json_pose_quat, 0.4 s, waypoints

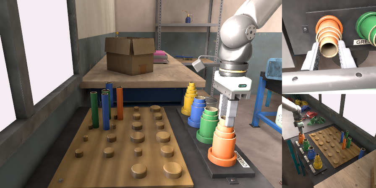R 472 189 133, 0 0 -100, 0 -100 0, 32. Base. Camera 723 696 363, -4 -95 -30, -100 4 0
{"arm": {"position": [0.472, 0.189, 0.133], "rotation": [0.001, 1.000, 0.002, -0.002], "gripper": 0.032}, "base": [0.000, 0.000, 0.000]}

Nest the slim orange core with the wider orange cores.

{"arm": {"position": [0.472, 0.189, 0.130], "rotation": [0.001, 1.000, 0.002, 0.005], "gripper": 0.047}}
